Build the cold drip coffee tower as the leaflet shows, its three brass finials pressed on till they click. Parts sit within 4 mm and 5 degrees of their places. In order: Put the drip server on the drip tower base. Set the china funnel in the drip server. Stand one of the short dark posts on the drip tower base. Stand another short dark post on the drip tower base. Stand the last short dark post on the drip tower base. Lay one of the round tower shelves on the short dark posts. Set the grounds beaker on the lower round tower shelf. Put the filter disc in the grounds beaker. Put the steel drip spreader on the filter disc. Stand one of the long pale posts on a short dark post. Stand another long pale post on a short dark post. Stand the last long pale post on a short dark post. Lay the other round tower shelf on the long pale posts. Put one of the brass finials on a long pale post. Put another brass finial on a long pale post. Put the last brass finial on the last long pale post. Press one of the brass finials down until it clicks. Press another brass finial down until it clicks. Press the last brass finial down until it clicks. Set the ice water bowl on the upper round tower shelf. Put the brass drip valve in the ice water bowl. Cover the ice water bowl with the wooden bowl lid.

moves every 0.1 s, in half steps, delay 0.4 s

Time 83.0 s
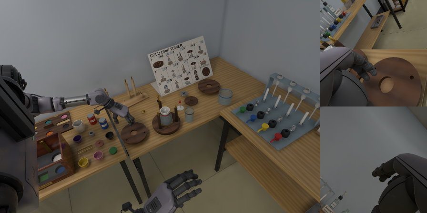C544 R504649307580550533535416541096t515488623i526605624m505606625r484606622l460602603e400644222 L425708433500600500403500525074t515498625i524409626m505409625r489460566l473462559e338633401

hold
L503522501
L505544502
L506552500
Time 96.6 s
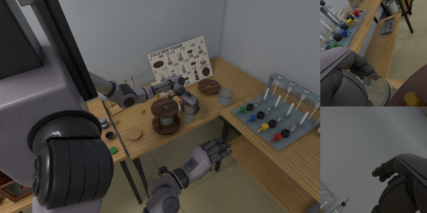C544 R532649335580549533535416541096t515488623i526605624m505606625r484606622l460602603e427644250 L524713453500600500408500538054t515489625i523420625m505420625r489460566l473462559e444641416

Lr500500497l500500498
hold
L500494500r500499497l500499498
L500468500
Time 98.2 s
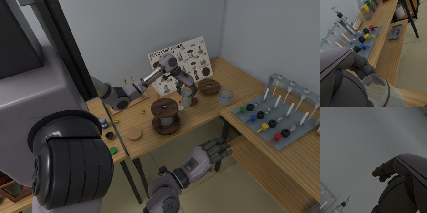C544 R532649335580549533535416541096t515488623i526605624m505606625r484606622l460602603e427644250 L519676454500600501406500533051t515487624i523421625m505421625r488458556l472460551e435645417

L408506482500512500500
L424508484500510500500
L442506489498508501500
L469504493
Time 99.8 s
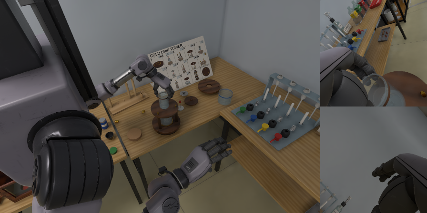C544 R532649335580549533535416541096t515488623i526605624m505606625r484606622l460602603e427644250 L487675448499600500407499538051t515487624i523421625m505421625r488458556l472460551e397647424

hold
L500500500t501487499i500507500m500507499r500499500
Lt500496500i500502500m500502500
Lt500501500i500499500m500499500r500501500
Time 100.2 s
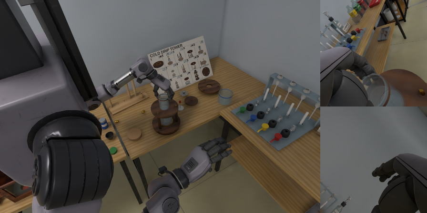C544 R532649335580549533535416541096t515488623i526605624m505606625r484606622l460602603e427644250 L487677448499600500407499538051t515487624i523421625m505421625r488457556l472460551e397648423

Lr500501500
Li500499500m500499500
Lt500501500i500499500m500499500
Lt500503500i500497500m500497500
Lt500507500i501494500m500493500r500501503l500501502
Lt500505500m500495500r500501505l500501504
Lt500502500m500497500r500500507l501502505
L500496500r500501506l500501505
L503470501r500501505l500501504
L508446508500498500500t500498500i500502500m500502500r500501503l500500503
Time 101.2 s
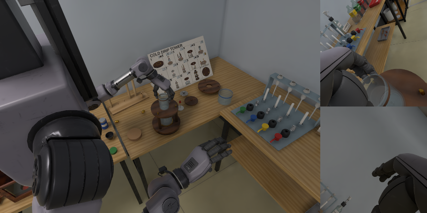C544 R532649335580549533535416541096t515488623i526605624m505606625r484606622l460602603e427644250 L487677448499600500407499538064t515493624i524415625m505414625r488459557l473461552e397648423

L525452535500486500500t500495500i499505500m500505500
L544476560500474500500t500491500i499509500m500508500
L556496572500466500500t500489500i499510500m500510500
L559508575502466499500t500489500i499510500m500511500
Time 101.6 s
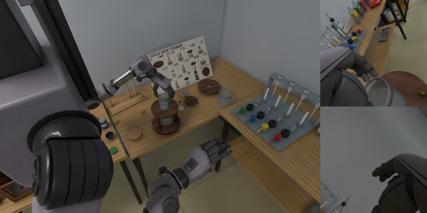C544 R531649335580549533535416541096t515488623i526605624m505606625r484606622l460602603e427644250 L487673448499600500407499538066t515494624i524413625m505413625r489460565l473463558e398647424

L557512576502466499500t500496500i500505500m500505500
L558516578502464499500t500497500i500504500m500504500
L555526575502466499500t500501500i500501500m500501500
L548544565502470499500t501495499i500503499m500503499l500500499
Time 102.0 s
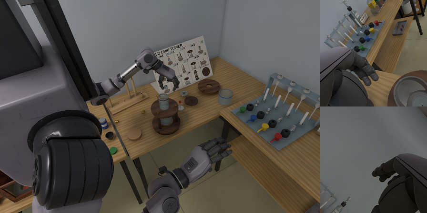C544 R532649335580549533535416541096t515488623i526605624m505606625r484606622l460602603e427644250 L497668461499600499402499519046t515484624i523423625m505423625r489460566l473462560e407645428

L535568544502480499500t500499500i500501500m500501500l500500501
L518588523504488498500t500498500i500501500l500500501
L506602508t500493499i500504500m500503500r500500499l500500499
L501600502t500499500i500499500m500499500r500500501l500500499
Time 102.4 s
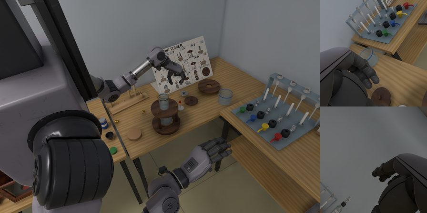C544 R532649336580549533535416541096t515488623i526605624m505606625r484606622l460602603e427644250 L508673477499600499400499495037t515480624i523428625m505428625r489460566l473462560e422643429

L500582500m500499500r500500501
L499560498
L499534498
L499512498500500500500
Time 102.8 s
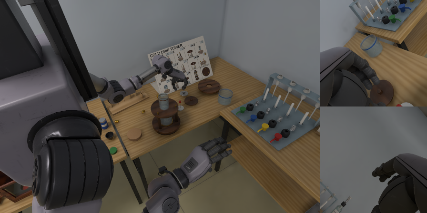C544 R531649335580549533535416541096t515488623i526605624m505606625r484606622l460602603e427644250 L512691482500600499401500487029t515475624i522431625m505431625r489460565l473462559e429642427

hold
hold
L501522502t500499500i500501500m500501500
L501544502t500495500i500504500m500504500
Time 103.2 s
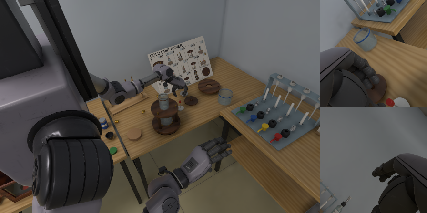C544 R532649335580549533535416541096t515488623i526605624m505606625r484606622l460602603e427644250 L512702482500600500401500487033t515477624i523428625m505429625r489460566l473462559e431643425

L500552500i500504500
L500548500t500496500i500504500m500504500
L500540500i500501500m500501500r500500499
L500526500t501494498i500503499m500503499r500499498l500500499
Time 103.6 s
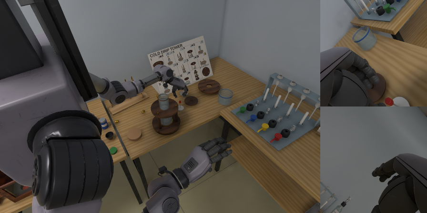C544 R532649335580549533535416541096t515488623i526605624m505606625r484606622l460602603e427644250 L512705482500600500401500487032t515477624i523429625m505429625r489460566l473462559e432642425

L500514500t500501500i500499500m500499500r500499500l500500501
Lt500498500i500501500m500501500r500500499l500500501
Lt500495499i500503499m500503499r500500498l500500498
Lt500501500i500500501m500500501r500501501l500500501
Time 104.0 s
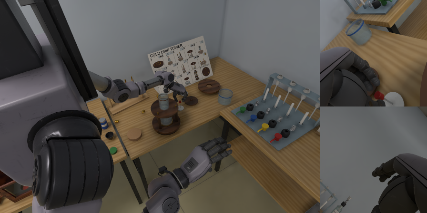C544 R532649335580549533535416541096t515488623i526605624m505606625r484606622l460602603e427644250 L512714482500600500401500487024t515472624i522433625m505433625r489460566l473462559e436641425

Lt500500501i500502501m500502501l500500501
Lt500500501i500503501m500503501r500500502l500500501
Lt500497501i499506500m500505500
Lt500496500i499506500m500505500
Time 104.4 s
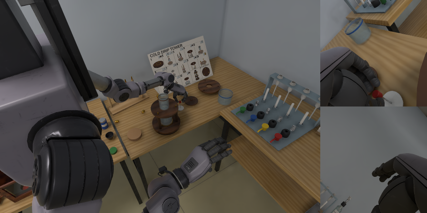C544 R532649335580549533535416541096t515488623i526605624m505606625r484606622l460602603e427644250 L512715482500600500401500487017t515467623i522435624m505436624r489460564l473462558e437640425

Lt500496500i499506500m500505500
Lt500499499i500502499m500501499
Lt500494499i500503499m500502499r500500499l500500499
Lt501491497i500504498m500503498r500500497l500500497
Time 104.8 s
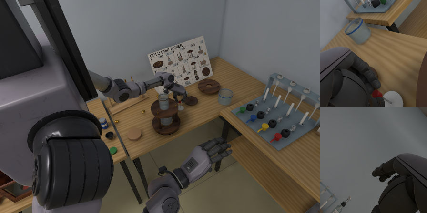C544 R532649335580549533535416541096t515488623i526605624m505606625r484606622l460602603e427644250 L512715482500600500401500487013t515467625i522439626m505439625r489460566l473463559e437640425

Lt500495499i500503499m500502499
Lt500496499m500503499r500500497l500500497
Lt500495499i500504499r500500497l500500498
Lt501493498r500500497l500500498
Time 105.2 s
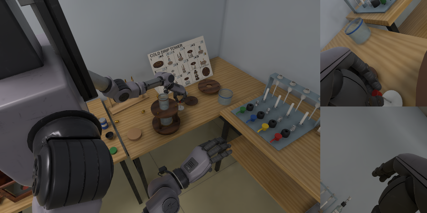C544 R532649335580549533535416541096t515488623i526605624m505606625r484606622l460602603e427644250 L512715482500600500401500487008t515465624i521442625m505442625r489460566l473462559e436640425

Lm500504499r500500497l500500498
Li500504499r500499497l500499498
L500494500
L499468498
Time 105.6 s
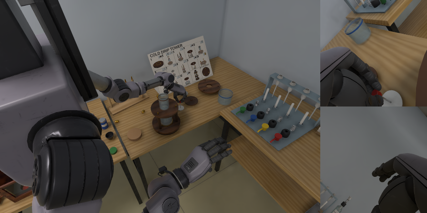C544 R532649335580549533535416541096t515488623i526605624m505606625r484606622l460602603e427644250 L512715482500600500401500487007t515464624i521443625m505442625r489460562l473462555e437640425

L497438497m500504498r500499498l500499499
L490414491500502500500
L485404485500504500500t501492498i500505499l500499499
L483402481500504500500t501490497i500505498m500505498r500499499l500499499
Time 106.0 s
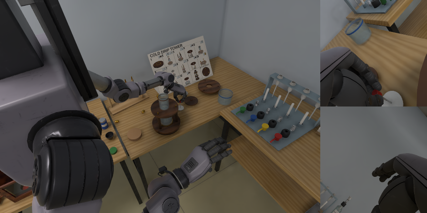C544 R532649335580549533535416541096t515488623i526605624m505606625r484606622l460602603e427644250 L512714482500600500401500487006t515464624i521443625m505443625r488459558l473462553e436640425

L485400478498506501500t501489497i500506498l500499499
L482402473498512501500
L483404468498516501500
L481408465498518501500m500505497
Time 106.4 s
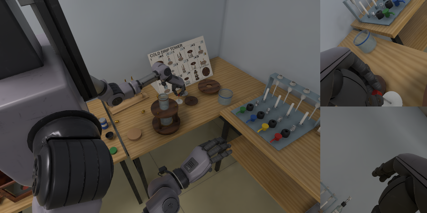C544 R532649335580549533535416541096t515488623i526605624m505606625r484606622l460602603e427644250 L510696479500600501401500488006t515464624i521443626m505443625r488458557l472461552e428644424

L483416464498520501500
L481426465498522501500
L480436463498522501500
L475438456498526501500
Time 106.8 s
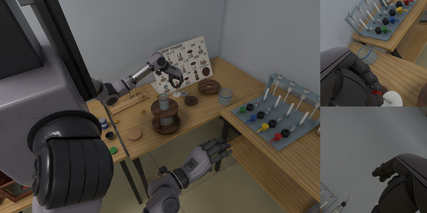C544 R532649335580549533535416541096t515488623i526605624m505606625r484606622l460602603e427644250 L506675473500600501400500497005t515463624i521443625m505443625r488457556l472460551e420645426

L465438445498530501500
L451454438498530501500
L441474436498528501500
L444492443498522501500
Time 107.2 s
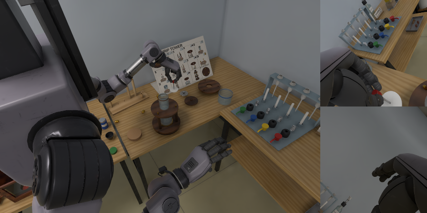C544 R532649335580549533535416541096t515488623i526605624m505606625r484606622l460602603e427644250 L502660465500600501401500513005t515463624i521443625m505443625r488457556l472460551e417643430

L456500457497518499500
L477504477
hold
L500500500498500501500
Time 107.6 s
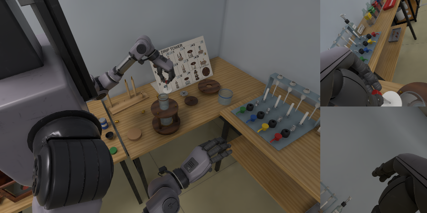C544 R532649335580549533535416541096t515488623i526605624m505606625r484606622l460602603e428644250 L491651452500600501405499533005t515463624i521443625m505443625r488457556l472460551e406642434

hold
L499502503
L499516503497500503500
L500532504496500506500
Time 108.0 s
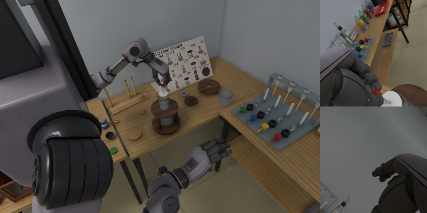C544 R532649335580549533535416541096t515488623i526605624m505606625r484606622l460602603e427644250 L487652447500600500408500538005t515463624i521443625m505443625r488457556l472460551e397640436

L501540502
L500540500499500503500
L500540500
L500538500
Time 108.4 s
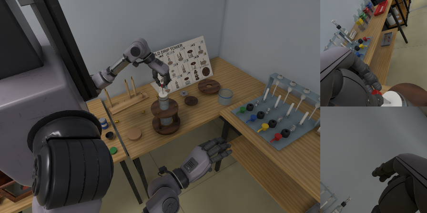C544 R532649336580549533535416541096t515488623i526605624m505606625r484606622l460602603e427644250 L487654448498600499408499538005t515463624i521443625m505443625r488457556l472460551e397640436

L500538500
L500538500
L500540500
L500536500
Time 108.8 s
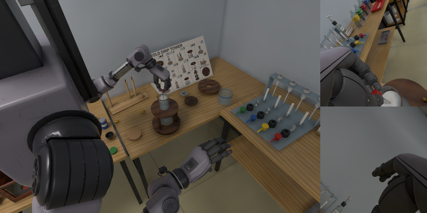C544 R532649335580549533535416541096t515488623i526605624m505606625r484606622l460602603e427644250 L487663448497600497408498538005t515463624i521443625m505443625r488457556l472460551e398643431

L500522500
hold
hold
hold
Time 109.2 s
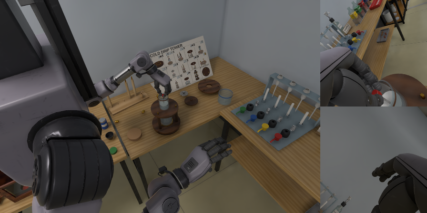C544 R532649335580549533535416541096t515488623i526605624m505606625r484606622l460602603e427644250 L487671448496600497408498538005t515463624i521443625m505443625r488457556l472460551e398646427

Lt500495498i500503499m500502499
L498502501t500499500i500501500m500499500
L498498501t500501500i500499500
L500492500
L505472502500496500500
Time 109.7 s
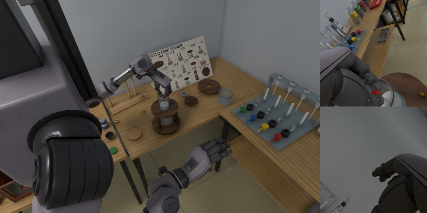C544 R532649336580549533535416541096t515488623i526605624m505606625r484606622l460602603e427644250 L487672448497600498408498538005t515464624i521443625m505443624r488457556l472460551e398647426

L512456508500488500500t500500499i500499500m500499500
L519464516502476499500t500504500i500495500m500495500
L528486521502468499500t500509500i501490500m500490500r500502504l500501503
L532498519502466499500t500511500i501489499m500488500r500503506l501502505
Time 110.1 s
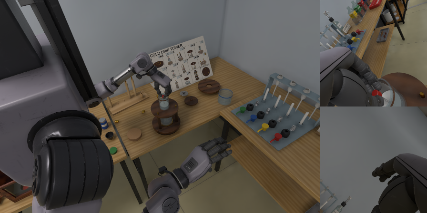C544 R532649335580549533535416541096t515488623i526605624m505606625r484606622l460602603e427644250 L487671448497600498407498538009t515465625i521442626m505442625r488457556l472460551e398646426

L533500523502464499500t500510500i501491500m500490501r500502507l501502506
L531502522502466499500t500506500m500495501r500501506
L527502519502470499500m500499500l500501503
L517502510502482499500r500500502
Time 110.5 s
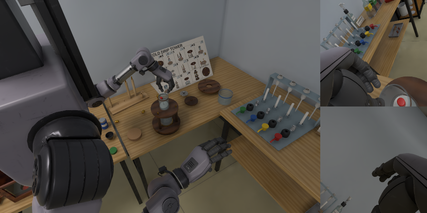C544 R531649335580549533535416541096t515488623i526605624m505606625r484606622l460602603e427644250 L492665452498600498402498520022t515471624i522435626m505434625r488459558l472461553e402646426

hold
L500500500500498500500l500500501
hold
L500502500
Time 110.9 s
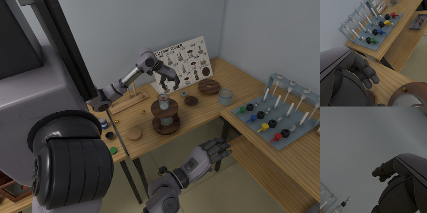C544 R532649335580549533535416541096t515488623i526605624m505606625r484606622l460602603e427644250 L498665456499600498400498497036t515479624i523428625m505428625r489460565l473463558e410649421

hold
B508503500
B521507500
B536512500
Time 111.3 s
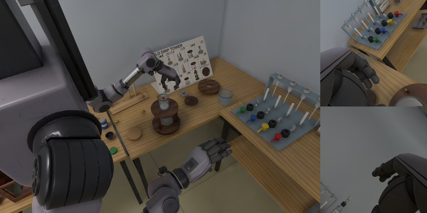C544 R532649335580549533535416541096t515488623i526605624m505606625r484606622l460602603e427644250 L498665456499600498400499495036t515479624i523428626m505428625r489460566l473463560e412650420

B547516500
B552518500
B553519500
B549517500
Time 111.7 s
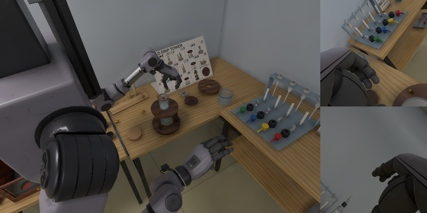C544 R535649339580550533535416541096t515488623i526605624m505606625r484606622l460602603e430644253 L502666460499600498400499495036t515479624i523428626m505428625r489460566l473463560e414650422

B540514500
B525508500
B510503500
hold
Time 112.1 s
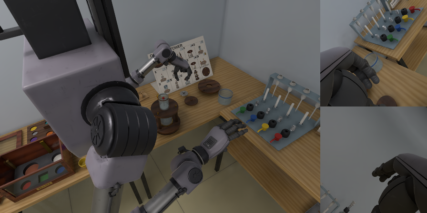C544 R552649357580549533535416541096t515488623i526605624m505606625r484606622l460602603e445644269 L518666478499600498400499495036t515479624i523428626m505428625r489460566l473463560e430650439

hold
hold
L501498502
hold
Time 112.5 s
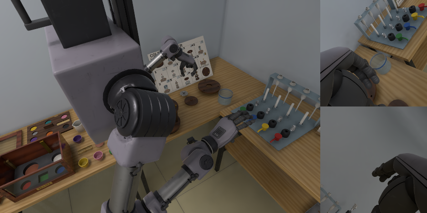C544 R559649364580549533535416541096t515488623i526605624m505606625r484606622l460602603e455644279 L525666485499600498400499495036t515479624i523428626m505428625r489460566l473463560e439650448

hold
hold
L499526520500494500500
L497554540500486500500
L496574554502480499500
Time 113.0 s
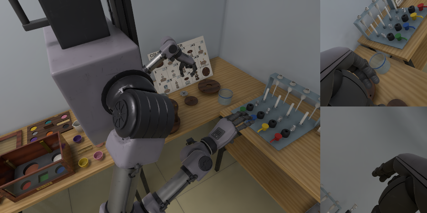C544 R558649364580549533535416541096t515488623i526605624m505606625r484606622l460602603e454644278 L525666484499600498400499495036t515479624i523428626m505428625r489460566l473463560e438649448

L497582560502478499500
L497584560502478499500
L495584562502478499500
L495584562504478498500
